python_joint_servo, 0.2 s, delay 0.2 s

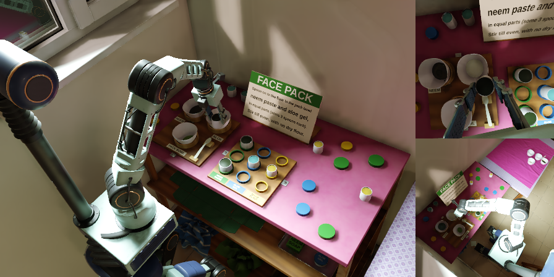R joints 32 24 45 111 -27 41 19, 524 49 104, 21 2 -98, 16 -99 1, 46. Torso joints 283. Base. Camera -272 -727 1146, 47 51 -72, 62 -77 -13
arm.servo_j([0.551, 0.424, 0.786, 1.945, -0.470, 0.720, 0.324])
arm.gripper.move(0.046)
torso.move(0.283)
base.move(0.000, 0.000, 0.000)

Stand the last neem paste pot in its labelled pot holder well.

arm.servo_j([0.791, 0.311, 0.785, 2.083, -0.347, 0.647, 0.156])
arm.gripper.move(0.043)
